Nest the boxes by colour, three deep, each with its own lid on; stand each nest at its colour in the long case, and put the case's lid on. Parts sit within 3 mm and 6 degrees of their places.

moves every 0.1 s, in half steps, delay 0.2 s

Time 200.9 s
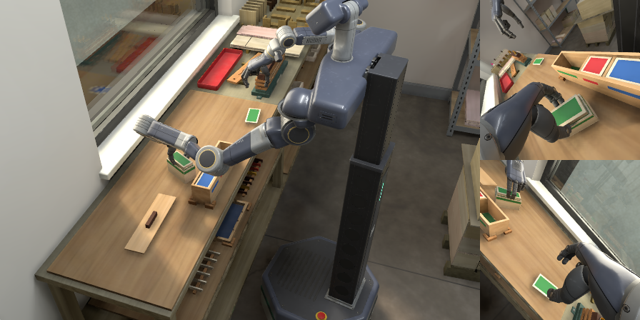C540 R513771697500600500400500506062t515508624i523586625m506585625r490540566l479539560e613726724 L438805619502600501426502433046t515485624i524424625m507424625r490457556l478458551e475758558

R501500503500502500500t500496500i500504500m500505500 L501494498r500502506l500501503
R497500523500506500500t500492500i500508500m500509500 L501476498r500501504l501503504
R494502544500510500500 L502452496l501502505
R491516558500512500500 L499428488500496500500r500500502l500500503e488474485
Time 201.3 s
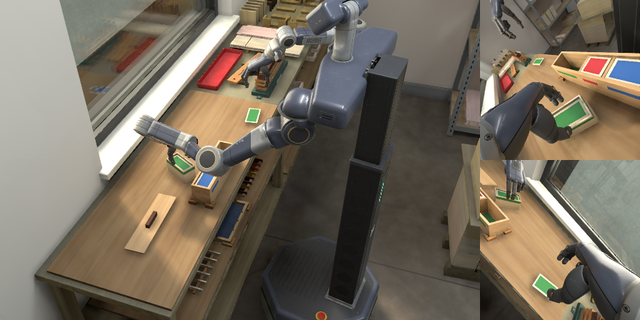C540 R513771697500600500400500506064t515507624i523587625m506586626r490540566l479539560e613727724 L438804619502600501426502433053t515488624i524420625m507420625r490460559l478459554e475758558

R491538563500514500500 L496412480500490500500r500500502l500500503e488468476
R494568548502512501500 L492408467500482500500r500500502
R495590529502506501500 L488414453500474500500r500500502
R497600514e497554492 L486432444500470500500r500500502
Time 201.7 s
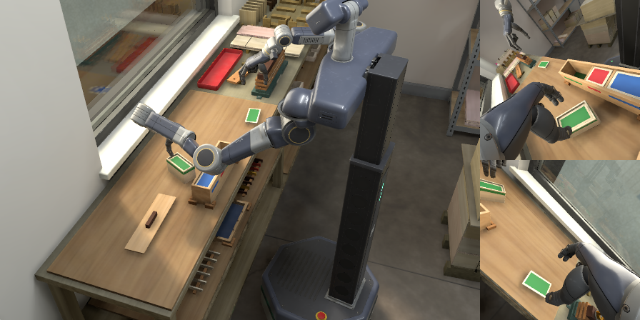C540 R511775710501600499401501515078t515500624i523594625m506594625r490540566l479539560e613729724 L438790617502600501429502430053t515488624i524419625m507420625r490460563l478460558e473753554

R499600506502502501500e498550490 L484452443500466500500r500500502
R501594503e497552487 L485470445500464500500
R502586501e496548487 L485480450500462500500
R502568501 L486486453498462499500
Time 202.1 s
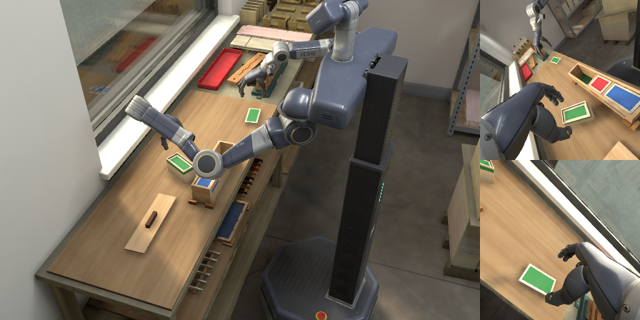C540 R510797714500600500402500519079t515500624i523594625m506594625r490540566l479539560e613741722 L434774606501600501446502416053t515488624i524419625m507420625r490460565l478461559e474751544

R502546501 L488490453500464500500
R503526499 L488494453499464502500
R503514499 L488498453500464500500
R501506498 L488498453500464500500e520510465
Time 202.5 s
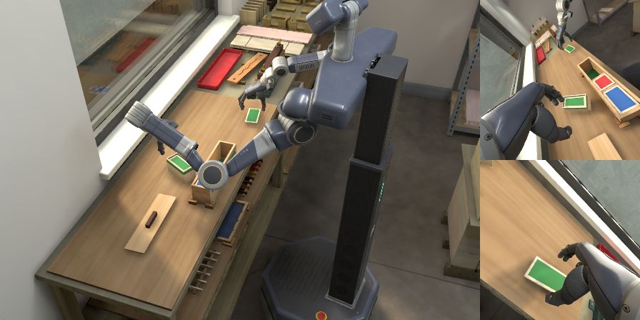C540 R510813715500600500402500519079t515500624i523594625m506594625r490540566l479539560e613750719 L430771594501600501476502403053t515488624i524419625m507420625r490460566l478461559e479755533

L489500454500464500500e522510466
L488500456499464502500
L487498455497464501500
L488498453498464499500
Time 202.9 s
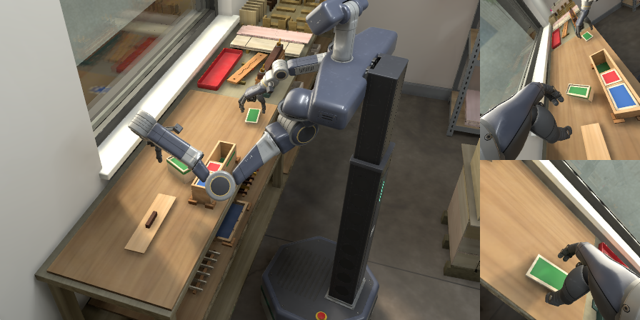C540 R510815715500600500402500519079t515500624i523594625m506594625r490540566l479539560e613751718 L428771585501600501501501400053t515488624i524419625m507420625r490460566l478461559e483757527

L488500453500464500500
L487500455500464500500
L488498456500464500500
L490498457499466502500
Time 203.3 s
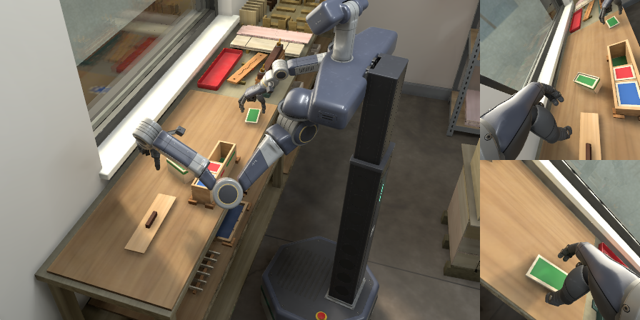C540 R510815715500600500402500519079t515500624i523594625m506594625r490540566l479539560e613751718 L424771575500600501528500404053t515488624i524419625m507420625r490460566l478461559e488760522

L490498462499470502500
L492498471500476500500e512498486
L495500479498482499500e508496488
L499500488e502500496
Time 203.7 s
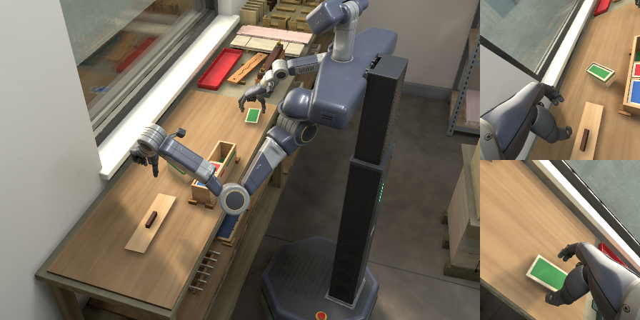C540 R510815714500600500402500519079t515500624i523594625m506594625r490540566l479539560e613751718 L421771565500600501552501415053t515488624i524419625m507420625r490460566l478461559e492762519

L502498496500498500500
hold
hold
R502516501t500505500i500496500m500496500
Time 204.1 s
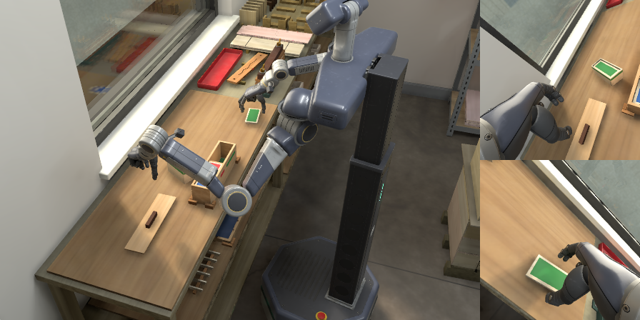C540 R510815715500600500402500519079t515500624i523594625m506594625r490540566l479539560e613751718 L421771563500600500559500420053t515488624i524419625m507420625r490460566l478461559e493762517

R502532501t500513500i500488500m500488500
R501530498i500488500m500488500
R501520498t500512500i500488500m500488500
R503510499t500502500i500499500m500499500
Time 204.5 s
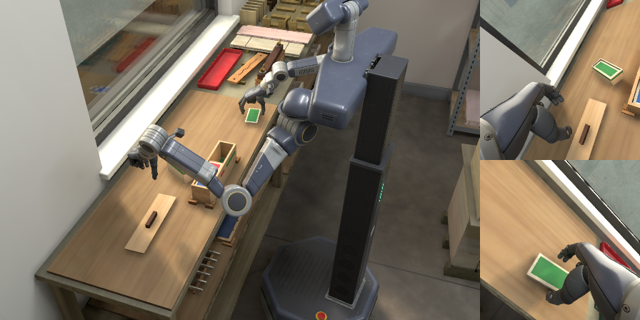C540 R510818715500600500402500519069t515505624i523589625m506589626r490540566l479539560e613753718 L421771563500600500559500419053t515488624i524419625m507420625r490460566l478461559e493762517

Rt501509499i500497500m500497499r500500498l500501498
Rt501518498i499493499m500493498r500500497l501500497
R502500501t501521497i499489499m500490498r500500497l501501497
Rt501519497m500490498r500500497l501501497
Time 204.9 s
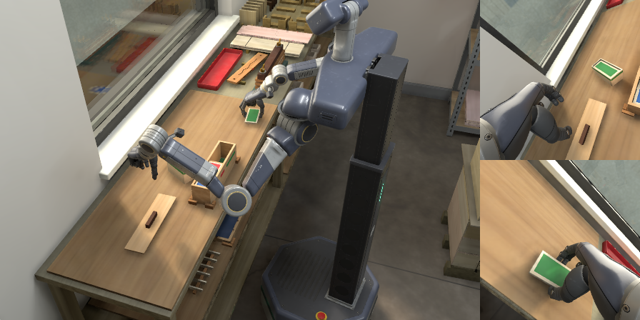C540 R510821715500600500402500519053t515513624i524581626m506582625r490540566l478539559e612755717 L420771563500600500559500419053t515488624i524419625m507420625r490460566l478461559e493762517

Rt501521496i499487498m500488497r500500497
Rr500500497l500500498
Rr500500497l500500498
hold
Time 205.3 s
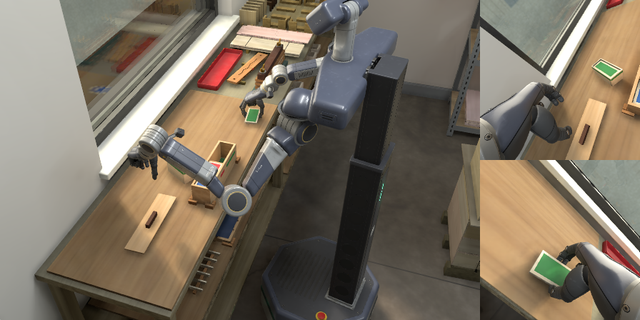C540 R510821715500600500402500519050t515515624i523580625m506580625r490540561l479540555e612755717 L421771563500600500559500419053t515488624i524419625m507420625r490460566l478461559e493762517

Rt501522496m500489498r500501497l500501498
R501496498
R501478498
R499454497r500501499l500501498e496472513
R491432487500498500500
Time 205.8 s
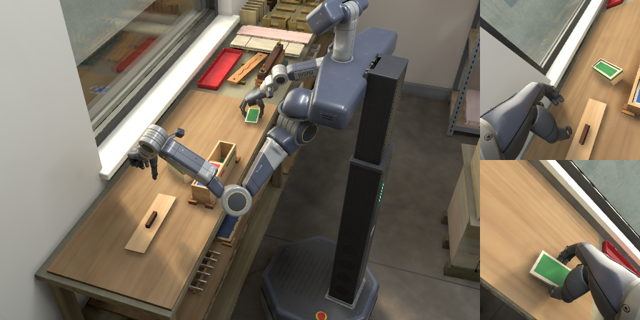C540 R510821715500600500402500519050t515514624i523580625m506580625r490541557l478541552e612755717 L421771563500600500559500419053t515488624i524419625m507420625r490460566l478461559e493762517

R481420470500494500500
R465424453498490499500i500489499r499501499 L501500498
R454436439498486499500e439468523
R446450428499482497500e425474520
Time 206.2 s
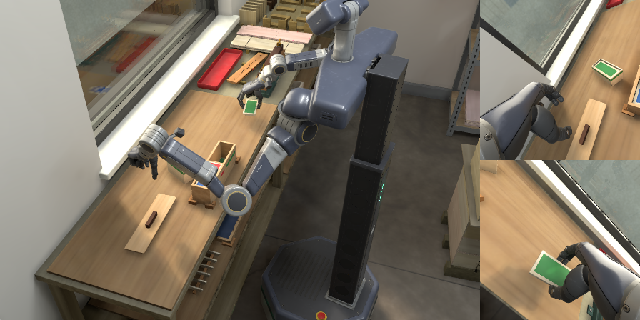C540 R505804709500600500401500515050t515514624i524580625m506580625r490542556l478542551e608746721 L421771563500600500559500419053t515488624i524419625m507420625r490460566l478461559e493762517

R443464422499480497500e415484513
R440478419498478499500e410488506
R438486418498476499500e409492499
R439492416498474499500e406496491
